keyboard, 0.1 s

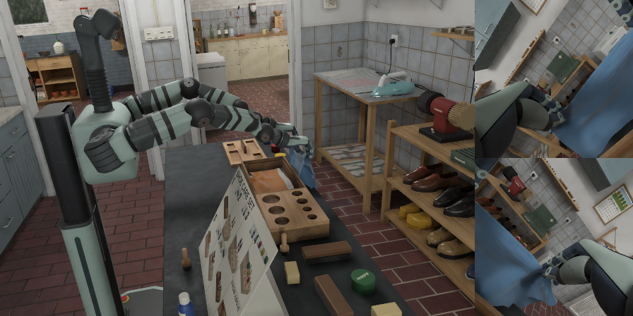R 217 575 1330, 41 91 7, 90 -42 14, 0, tips 14 36 105, 19 45 106, 2 40 104, -10 38 102. L 192 583 1501, 42 91 7, -90 42 -14, 0, tips 13 -31 105, 18 -42 105, 3 -40 105, -11 -38 102. Base. Camera 728, -3 39 92, 100 8 0

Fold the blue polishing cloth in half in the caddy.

R> a8 f3 s1 L> a7 f2 s1
